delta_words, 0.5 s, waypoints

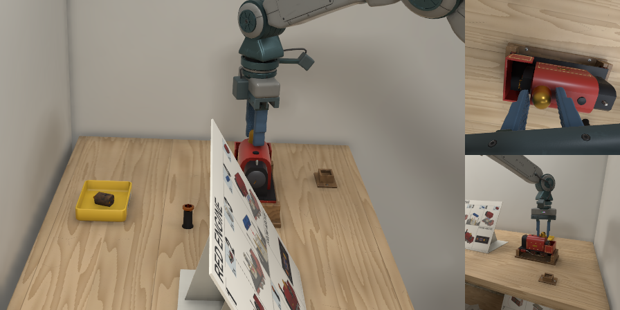R 69 552 1352, 0 100 0, 27 0 -96, 35. Camera 1499, 2 40 91, 100 -5 0

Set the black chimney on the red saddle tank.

R left 1 up 17 near 1 ccw 1
